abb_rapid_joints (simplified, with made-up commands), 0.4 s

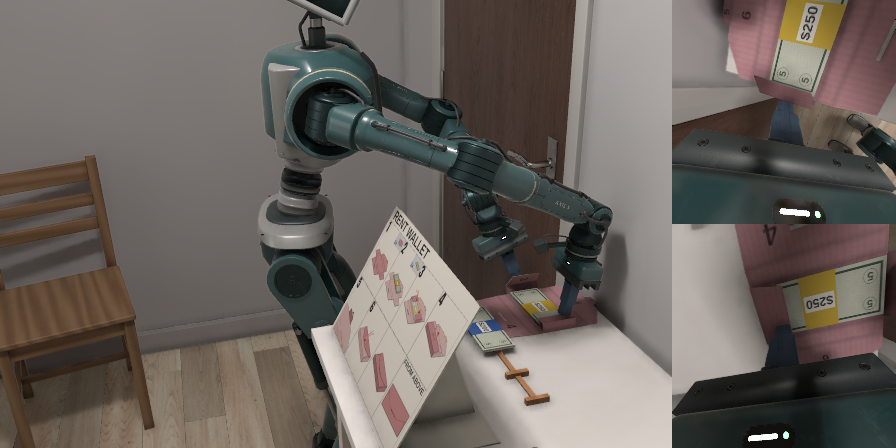R joints 78 36 -112 59 99 -71 10, 511 -317 27, -20 -4 -98, -21 98 0, 0. L joints 67 -13 -106 66 -132 62 17, 445 -170 27, 38 -15 -91, -91 -25 -34, 0. Torso joints 443. Base. Camera 66 -1637 828, -1 92 -40, 100 -1 -6
T_ROB_R: MoveAbsJ [78.1,35.6,-112.2,59.0,99.5,-71.5,10.5], v10, fine, tool0;
T_ROB_R: g_MoveTo 0.0;
T_ROB_L: MoveAbsJ [66.6,-12.7,-105.8,65.9,-131.7,62.5,16.7], v10, fine, tool0;
T_ROB_L: g_MoveTo 0.0;
Set_torso [442.9];
Set_base [0.0,0.0,0.0];

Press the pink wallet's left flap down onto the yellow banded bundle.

T_ROB_R: MoveAbsJ [76.9,34.9,-112.2,57.2,99.6,-70.5,9.0], v20, fine, tool0;
T_ROB_L: MoveAbsJ [66.4,-13.9,-105.3,63.8,-131.9,60.8,16.0], v40, fine, tool0;
